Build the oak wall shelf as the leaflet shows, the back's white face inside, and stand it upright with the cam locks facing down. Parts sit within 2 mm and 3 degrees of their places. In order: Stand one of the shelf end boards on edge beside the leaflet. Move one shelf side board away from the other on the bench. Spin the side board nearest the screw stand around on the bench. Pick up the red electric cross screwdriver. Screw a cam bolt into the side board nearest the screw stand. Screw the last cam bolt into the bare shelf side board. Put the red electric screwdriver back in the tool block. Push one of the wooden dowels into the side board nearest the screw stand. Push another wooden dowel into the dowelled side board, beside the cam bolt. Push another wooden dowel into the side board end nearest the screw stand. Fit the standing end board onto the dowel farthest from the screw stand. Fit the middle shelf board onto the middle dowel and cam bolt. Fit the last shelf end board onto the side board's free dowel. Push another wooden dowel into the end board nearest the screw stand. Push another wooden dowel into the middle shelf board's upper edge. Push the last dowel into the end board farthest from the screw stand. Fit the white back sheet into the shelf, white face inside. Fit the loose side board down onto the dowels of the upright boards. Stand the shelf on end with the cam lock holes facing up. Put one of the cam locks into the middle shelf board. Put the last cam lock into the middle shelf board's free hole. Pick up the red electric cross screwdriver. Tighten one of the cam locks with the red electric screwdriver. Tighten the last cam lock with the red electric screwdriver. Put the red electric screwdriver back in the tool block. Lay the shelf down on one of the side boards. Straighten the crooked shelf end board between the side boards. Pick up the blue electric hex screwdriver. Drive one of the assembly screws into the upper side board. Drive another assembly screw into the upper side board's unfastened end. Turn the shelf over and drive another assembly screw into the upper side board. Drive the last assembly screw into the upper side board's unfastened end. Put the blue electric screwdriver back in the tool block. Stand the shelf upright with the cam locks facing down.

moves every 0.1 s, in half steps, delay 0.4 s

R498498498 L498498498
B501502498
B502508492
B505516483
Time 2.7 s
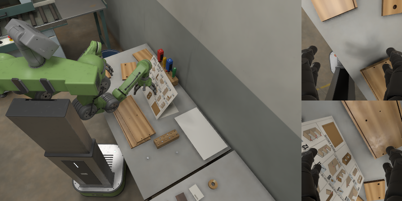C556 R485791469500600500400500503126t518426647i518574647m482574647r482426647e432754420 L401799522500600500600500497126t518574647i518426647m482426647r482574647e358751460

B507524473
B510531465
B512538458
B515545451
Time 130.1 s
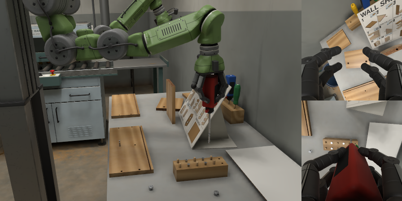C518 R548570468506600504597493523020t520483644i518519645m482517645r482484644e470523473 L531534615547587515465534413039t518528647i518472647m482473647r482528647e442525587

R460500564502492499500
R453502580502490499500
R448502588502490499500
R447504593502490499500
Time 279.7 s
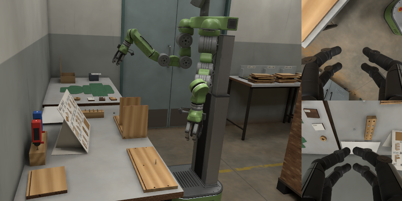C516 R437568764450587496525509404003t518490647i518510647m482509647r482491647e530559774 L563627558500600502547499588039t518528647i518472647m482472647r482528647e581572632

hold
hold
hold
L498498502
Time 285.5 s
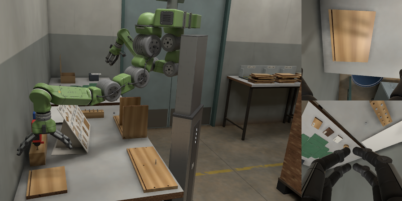C516 R427568755459587528459509409003t518490647i518510647m482509647r482491647e505559705 L396631509501600501593499537126t518601627i518398629m482399630r482601630e455571558

R502550502e500546500 L500548502e498544500
R502552502e502548500 L502550502e500546500
R504548501e500548500 L504546501e500546500
R504546501e498546500 L504544501e500546500
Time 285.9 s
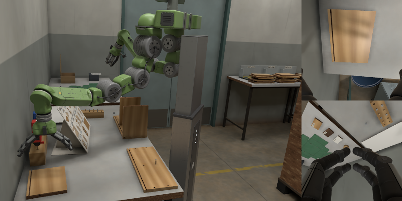C516 R427571756458587528459509409003t518490647i518510647m482509647r482491647e505562705 L396633509501600500593499536126t518601627i518398629m482399630r482601630e455574558

R504544501e498544500 L502542500e498546500
R504544501e498546500 L502542500e498546498
R502542502e498544500 L502542502e498544500
R502536502e496538503 L502536502e500540500
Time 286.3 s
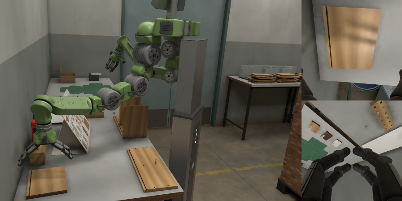C516 R427582755458587528459509409003t518490647i518510647m482509647r482491647e506572705 L396644509501600501593499536126t518601627i518398629m482399630r482601630e455584558

R502522502e495528503 L502520502e498532500
R504508501
hold
hold
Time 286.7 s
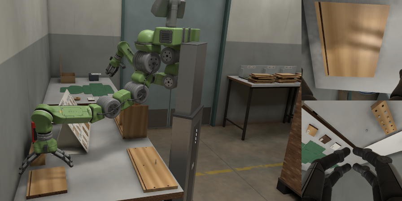C516 R427591756458587528459509409003t518490647i518510647m482509647r482491647e506582705 L396654509501600501593499537126t518601627i518398629m482399630r482601630e455594558

hold
hold
L500504508t500495504i500505504m500504503r500496503
L497506517498502502500t500496503i500506505m500506505r500494505
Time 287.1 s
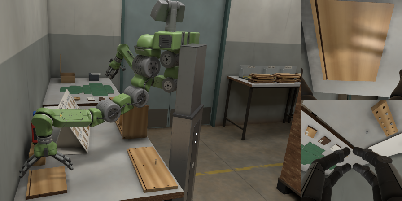C516 R427594756458587528459509409003t518490647i518510647m482509647r482491647e505585705 L396656509501600500593499537126t518601627i518398629m482399630r482601630e455598558

R502500502 L499504513t500486509i500522514m500523514r500477514
L501500506t500498502i500502501m500501501r500499501
Lt500489506i500513507m500513507r500487507
Lt500505497i500492494m500491493r500509493
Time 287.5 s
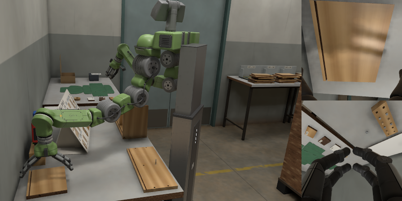C516 R427594756458587528459509409003t518490647i518510647m482509647r482491647e505585705 L396657510501600500593499536126t518599629i518400630m482401631r482599631e455598558

hold
hold
L502500500
L502516498
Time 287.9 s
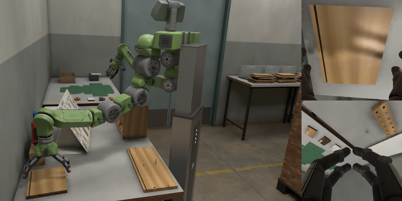C516 R427594756458587528459509409003t518490647i518510647m482509647r482491647e505585705 L395658511500600500593500536126t518589635i518412639m482413639r482587639e456599559

L501532494
L501542494
L501544496500502500500
L504536497
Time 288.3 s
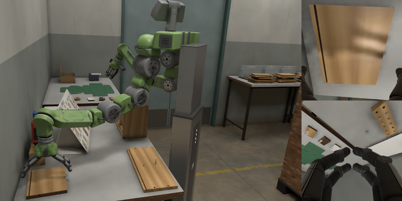C516 R427594756458587528459509409003t518490647i518510647m482509647r482491647e505585705 L395658511500600500593500536126t518596631i518404633m482405633r482595633e456599559

L504522499500500500500
L502508502
hold
L502498502
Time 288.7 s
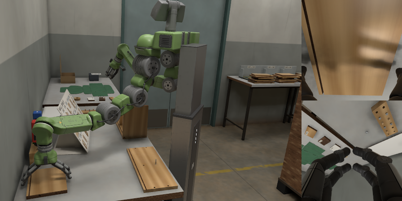C516 R427594756458587528459509409003t518490647i518510647m482509647r482491647e505585705 L395668510500600500594499535126t518596631i518404633m482405633r482595633e455600558

Lt500496503i500503501m500503502r500497502
Lt500491507i500508505m500509506r500491506
Lt500487509i500512508m500512508r500488508
Lt500499501i500503502m500502501r500498501
Lt500494503i500511505m500511505r500489505
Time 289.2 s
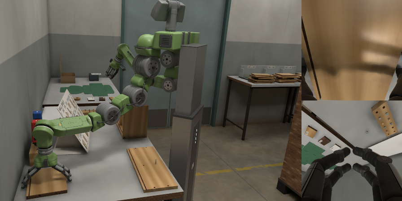C516 R427594756458587528459509409003t518490647i518510647m482509647r482491647e505585705 L395670510500600500594499535126t518596631i518404633m482405633r482595633e455601558

Lt500490505i500518508m500518508r500482508
L502502502t500487506i500521509m500521509r500479509
hold
hold
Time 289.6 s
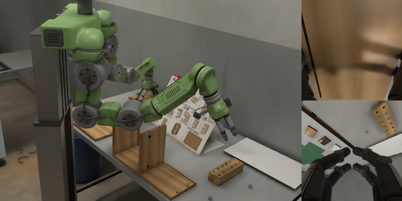C524 R580645519549587492499509600003t518490647i518510647m482509647r482491647e487636533 L506720756500600500430500429126t518588638i518411637m482411637r482589637e472651687

hold
L488504481500496500500
L479504466500492500500
L471502454500492500500
L466502449500490500500
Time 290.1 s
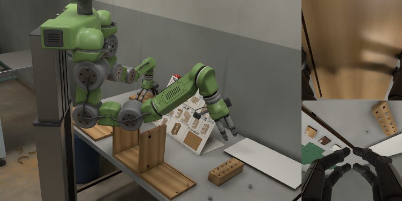C524 R580645519549587492499509600003t518490647i518510647m482509647r482491647e487636533 L506719756500600500430500429126t518586638i518414639m482414639r482587638e472651687

L465502447500488500500
L466502449500488500500
L468502450498490500500
L468500450498490500500
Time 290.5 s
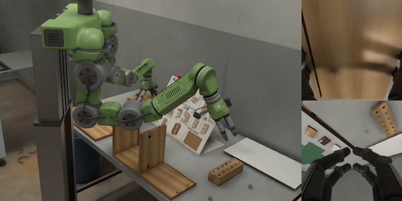C524 R580645519549587492499509600003t518490647i518510647m482509647r482491647e487636533 L503719751500600500433500426126t518585639i518414639m482414639r482586638e469655682

L466500449500490500500
L466500449500490500500
L468500450500488500500
L468500450500488500500
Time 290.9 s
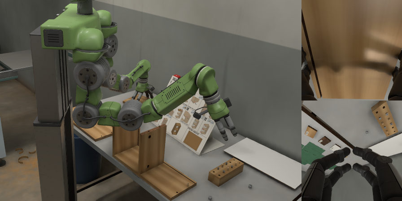C524 R580645519549587492499509600003t518490647i518510647m482509647r482491647e487636533 L496719741500600500439500421126t518585639i518414639m482414639r482586638e463659671

L468498452500490500500
L468498452500490500500
L468498452500490500500
L468498452498488500500
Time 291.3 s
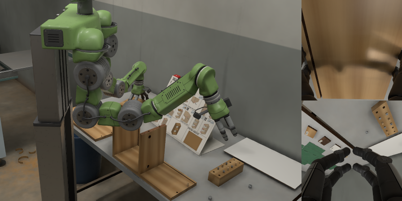C524 R580645519549587492499509600003t518490647i518510647m482509647r482491647e487636533 L490719730500600500445500416126t518585639i518414639m482414639r482586638e458662661

L470498452498488500500e480506454
L469496454500490500500e478508452
L469496454500490500500
L469496454500490500500
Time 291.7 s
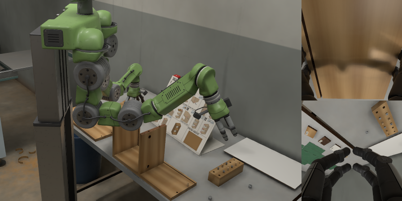C524 R580645519549587492499509600003t518490647i518510647m482509647r482491647e487636533 L483719720500600500452500412126t518585639i518414639m482414639r482586638e453663650

L469496454500490500500
L469494454500490500500
L471496456498490500500
L475498464498492500500
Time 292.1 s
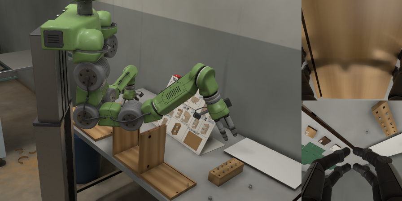C524 R580645519549587492499509600003t518490647i518510647m482509647r482491647e488636533 L477719710500600500459500409126t518585639i518415639m482414639r482586638e448664639

L485498478
L494498492500498502500
hold
hold
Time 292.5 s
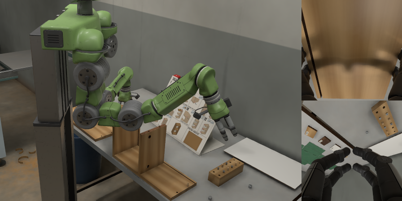C524 R580645519549587492499509600003t518490647i518510647m482509647r482491647e488636533 L471718700501600500466500406126t518586639i518415639m482414639r482586638e444663629

Li500518507m500517507r500480508
hold
L498498500
L498500502
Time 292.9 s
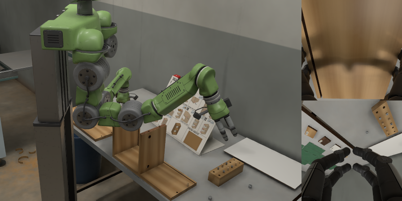C524 R580645519549587492499509600003t518490647i518510647m482509647r482491647e488636532 L469719697500600500469500405126t518586639i518415639m482414639r482586638e443663626

hold
hold
hold
L498498500t500495502i500509504m500509504r500490505
Lt500499500i500500501m500500501r500500501
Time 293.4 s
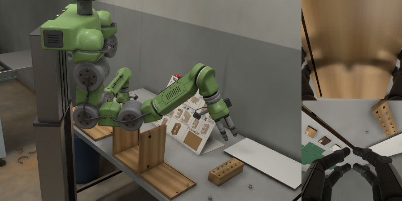C524 R580645519549587492499509600003t518490647i518510647m482509647r482491647e488636533 L469719698500600500468500405126t518586639i518415639m482414639r482586638e443663626

Lt500501499i500499499m500499499r500501499
Lt500502499i500499499m500499499r500501499
Lt500502498i500498498m500498498r500502498
Lt500503498i500497498m500497498r500503498
Lt500506495i500493496m500493496r500506496
Lt500506496r500506497
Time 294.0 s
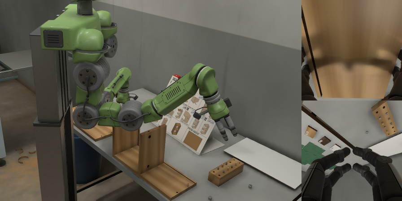C524 R580645519549587492499509600003t518490647i518510647m482509647r482491647e488636533 L469719698500600500468500405126t518587638i518413638m482413638r482588638e443663626

Lt500505497i500495497m500495497r500505497
hold
Lt500501499i500498499m500498499
hold
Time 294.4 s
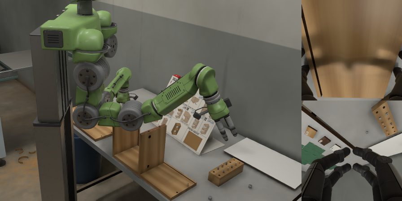C524 R580645519549587492499509600003t518490647i518510647m482509647r482491647e488636533 L469719698500600500468500405126t518592634i518408635m482408635r482592635e443663626

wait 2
L500468500
L504436501501500496500
L517416508501500488500
L533412516503500480500
L541422518501500478500
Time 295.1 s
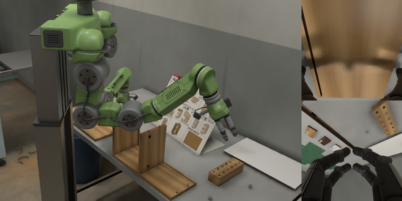C524 R580645519549587492499509600003t518490647i518510647m482509647r482491647e488636533 L469718698500600500468499405126t518595631i518404632m482403632r482596633e443663626

L537438517501500480500
L522464511501500486500
hold
hold
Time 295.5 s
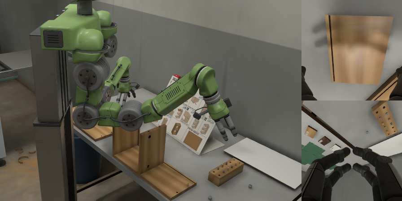C524 R580645519549587492499509600003t518490647i518510647m482509647r482491647e488636533 L475700700510599502469505405126t518596631i518404632m482403632r482596633e444657628

hold
Lt500499501i500501501m500501501r500500501
Lt500494506i500506505m500506505r500495505
Lt500487511i500514510m500514510r500486510
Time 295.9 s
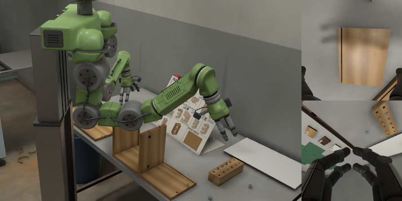C524 R580645519549587492499509600003t518490647i518510647m482509647r482491647e488636533 L479694702518598502469508405126t518596631i518404632m482403632r482596633e445654630

Lt500482513i500519512m500519512r500481512
Lt500485509i500517509m500517509r500483509
hold
Li500505502m500505502
hold
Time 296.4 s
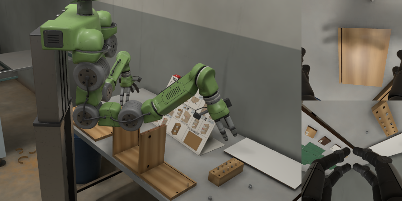C524 R580645519549587492499509600003t518490647i518510647m482509647r482491647e488636533 L479694702518598502469508405126t518586640i518412639m482412639r482588639e445654630

hold
B499500502
B497501508
B495502518
B492503528
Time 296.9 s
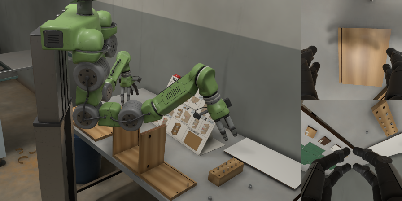C524 R580645519549587492499509600003t518490647i518510647m482509647r482491647e488636533 L479694702518598502469508405126t518574646i518426646m482426646r482574646e445654630

B488504537
B485505545
B483506553
B481506560
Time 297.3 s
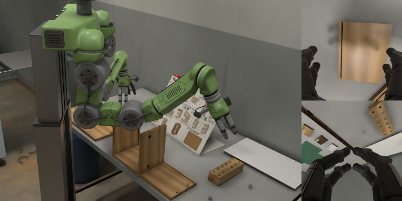C524 R581645525549587494495509599003t518490647i518510647m482509647r482491647e488636534 L474694704518598503473508404126t518574646i518426646m482426646r482574646e443654631

B479507566
B477507571
B476508576
B475508579
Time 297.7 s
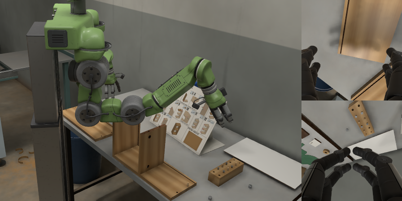C524 R581645549550587501481509598003t518490647i518510647m482509647r482491647e488636544 L449694711517598505486508401126t518574646i518426646m482426646r482574646e431654634

B474508581
B474507582
B474507582
B474508581
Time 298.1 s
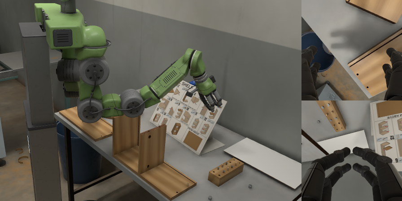C524 R576645586548587512461509591003t518490647i518510647m482509647r482491647e486636560 L412694715516598509508508401126t518574646i518426646m482426646r482574646e411654636

B475508578
B476508575
B478507571
B479506565
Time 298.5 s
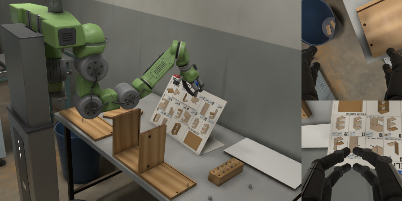C524 R560645624544587523439509579003t518490647i518510647m482509647r482491647e479636577 L370694710513598512532507406126t518574646i518426646m482426646r482574646e388654633

B482506558
B484506551
B487505543
B489503534
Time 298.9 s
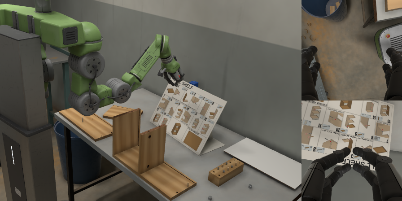C524 R538645655538587532424509564003t518490647i518510647m482509647r482491647e469636592 L333694697510598515552507415126t518574646i518426646m482426646r482574646e368654625

B492502525
B495502515
B498501506
hold
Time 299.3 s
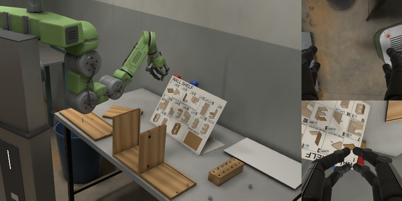C524 R520645672533587538415509552003t518490647i518510647m482509647r482491647e461636600 L312694684508598516564508423126t518574646i518426646m482426646r482574646e355654617

hold
R491504504499510504500t500495500i500505500m500505500r500495500 L504474517507500497500t500495500i500506500m500506500r500494500
R478508507498522508500t500489500i500510500m500511500r500489500e492502517 L508450535516502493500
R475508511498526508500t500485500i500515500m500516500r500484500e492500519 L508448537516502491500i500506500m500506500r500495500e486494517
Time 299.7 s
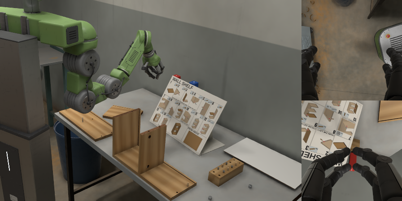C524 R515645676531587539413509549003t518490647i518510647m482509647r482491647e458636603 L307694679507598517567508426126t518574646i518426646m482426646r482574646e351654614

R477510511498524508500t500487500i500514500m500515500r500485500e492498517 L507456534514500491500t500497500i500506500m500505500r500495500e484498517
R479510510496522507500 L509454541516500491500t500496500i500506500m500506500r500494500e483500521
R481510510496522507500 L514448546519500490500i500506500m500505500r500495500e481498522
R484510509499522506500 L516446547517502489500t500496500i500505500m500505500r500495500e478500526
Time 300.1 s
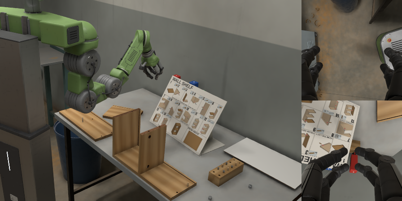C524 R514646677532588536417507555013t518485647i518514647m482513647r482487646e457636604 L308689684509597522566510426123t518570647i518431646m482431646r482569646e350652615

R483510511499522506500 L514450544517502489500t500497500i500506500m500505500r500495500e480500526
R482512508498522508500 L513456540514500491500t500496500i500506500m500505500r500495500
R482510508498522508500 L517458541514500491500t500496500i500506500m500505500r500495500
R484510507498522508500 L522454548515502487500t500496500i500506500m500505500r500495500e482498527
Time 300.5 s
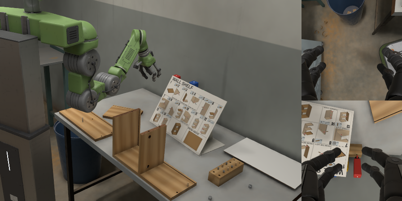C524 R509649679532591527429504570039t518473647i518527647m482528647r482472647e455635607 L311677695516592534567515428110t518565647i518439646m482439647r482562647e347652620

R486510507498520508500 L527450553516502485500t500496500i500506500m500505500r500495500e478502534
R486512509499520506500 L524458547513502489500t500496500i500506500m500506500r500494500e483500529
R486512509499522506500e498496508 L524466538510500490500t500495500i500506500m500506500r500494500e489494520
R486512507498522508500 L532462546511502488500t500495500i500506500m500506500r500494500
